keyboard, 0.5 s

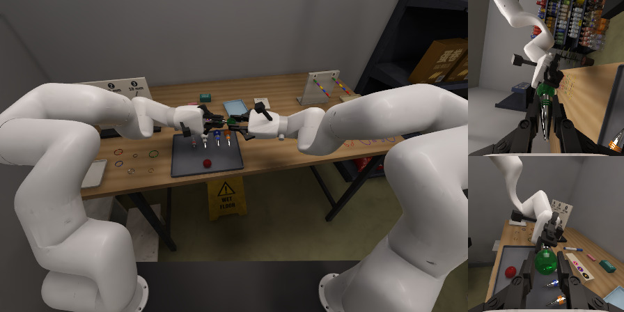R 8 465 571, -98 3 17, 16 -25 95, 33. L -64 467 583, 99 -3 -17, 0 98 -18, 19. Camera 644, 0 75 66, 100 0 0

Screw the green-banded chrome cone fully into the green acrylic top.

R> k63 e3 j11 x33 L> d1 f1 i63 q2 l11 x19
